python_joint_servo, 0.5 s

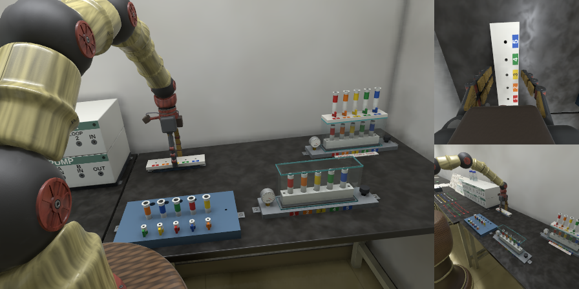R joints 23 50 23 56 0 51 84, 720 -294 844, 0 0 -100, -96 29 0, 73. Torso joints 254. Base. Camera -278 -142 1352, 86 -28 -43, -35 -93 -9
arm.servo_j([0.403, 0.868, 0.401, 0.985, -0.002, 0.883, 1.466])
arm.gripper.move(0.073)
torso.move(0.254)
base.move(0.000, 0.000, 0.000)

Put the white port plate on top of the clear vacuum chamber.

arm.servo_j([0.402, 0.872, 0.404, 0.985, -0.002, 0.873, 1.460])
arm.gripper.move(0.046)
